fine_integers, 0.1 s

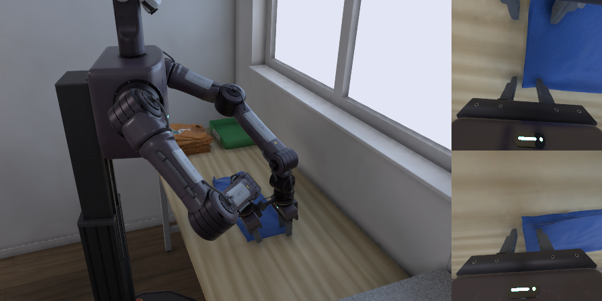R 408 -57 21, 32 13 -94, -26 97 5, 40. L 521 -28 16, 13 7 -99, -26 97 4, 40. Base. Camera 201 -1112 892, 9 89 -45, 99 -11 -1
40759,-5721,2069,-3494,27778,1271,4047,52077,-2834,1572,-3859,29812,847,4046,0,0,0

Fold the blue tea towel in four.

40811,-5727,1818,-3490,27771,1272,4047,52129,-2815,1308,-3870,29801,850,4045,0,-4,0
